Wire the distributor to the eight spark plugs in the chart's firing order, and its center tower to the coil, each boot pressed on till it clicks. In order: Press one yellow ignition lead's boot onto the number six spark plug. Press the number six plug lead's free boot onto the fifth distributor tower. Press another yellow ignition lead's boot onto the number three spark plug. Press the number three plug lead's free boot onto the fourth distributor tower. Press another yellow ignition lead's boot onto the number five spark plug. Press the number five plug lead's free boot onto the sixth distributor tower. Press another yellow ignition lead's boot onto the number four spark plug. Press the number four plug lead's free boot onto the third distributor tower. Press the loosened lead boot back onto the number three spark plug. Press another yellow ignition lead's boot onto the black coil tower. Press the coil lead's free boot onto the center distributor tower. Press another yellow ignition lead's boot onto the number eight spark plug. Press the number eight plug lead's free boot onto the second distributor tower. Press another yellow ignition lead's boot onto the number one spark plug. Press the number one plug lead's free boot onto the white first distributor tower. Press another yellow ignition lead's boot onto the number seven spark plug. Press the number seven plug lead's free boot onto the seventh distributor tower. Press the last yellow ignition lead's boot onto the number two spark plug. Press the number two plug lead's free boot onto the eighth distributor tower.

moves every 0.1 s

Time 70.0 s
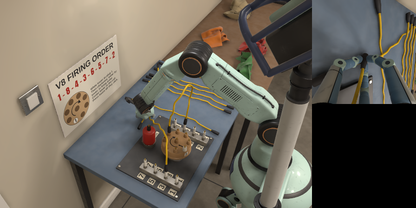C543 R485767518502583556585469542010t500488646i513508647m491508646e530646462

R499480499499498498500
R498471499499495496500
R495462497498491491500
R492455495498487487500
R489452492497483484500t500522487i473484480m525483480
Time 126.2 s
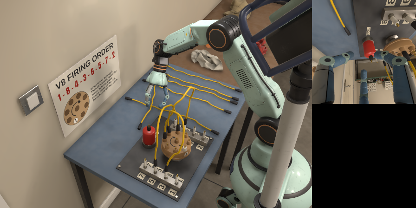C543 R492730499477584451546465418057t500464646i531518646m468518646e555629476

R467504541496522510500
R469502542496522510500
R472501543496523510500
R477500546496523510500
R483498547495523510500
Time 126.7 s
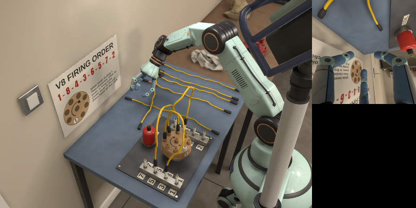C543 R475730523445574461516464408056t500464646i531518646m469518646e554640488

R492494548495525510500
R501491547494527509500
R513488543493528508500
R524486539493529506500
R534484533492529505500
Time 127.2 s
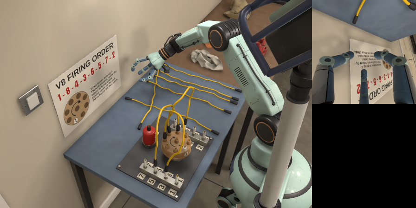C543 R478724548421560488477453415056t500464646i531518646m469518646e562638493

R539483527491529505500
R544484521490530504500
R547485516490529503500
R548485511491529502500
R549486508491529502500
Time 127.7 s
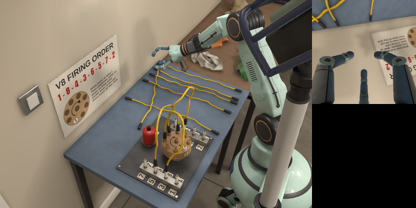C543 R503715560420555524442437449056t500464646i531518646m469518646e575623484

R550488504491529502500
R551490501491530501500
R551491498491530501500
R550493495491529501500
R551496492491529501500
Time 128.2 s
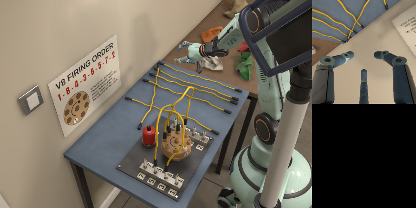C543 R532710560440559554429429499056t500464646i531518646m469518646e584610468

R550499491490529501500
R549508497489529500500
R549516505489529499500
R549520505488528499500
R548522499487528499500
